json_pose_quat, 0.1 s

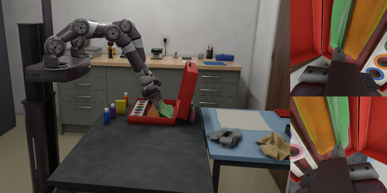R 582 -33 80, 43 -1 -90, 90 -1 43, 4. L 586 164 82, 51 -3 -86, -86 1 -51, 4. Base. Camera 668 -1562 586, -10 96 -28, 99 11 1
{"right": {"position": [0.582, -0.033, 0.080], "rotation": [0.155, 0.695, 0.685, 0.153], "gripper": 0.004}, "left": {"position": [0.586, 0.164, 0.082], "rotation": [0.179, -0.676, 0.687, -0.196], "gripper": 0.004}, "base": [0.000, 0.000, 0.000]}

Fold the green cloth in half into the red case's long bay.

{"right": {"position": [0.564, -0.035, 0.069], "rotation": [0.151, 0.699, 0.684, 0.146], "gripper": 0.000}, "left": {"position": [0.567, 0.165, 0.071], "rotation": [0.169, -0.679, 0.690, -0.188], "gripper": 0.000}}
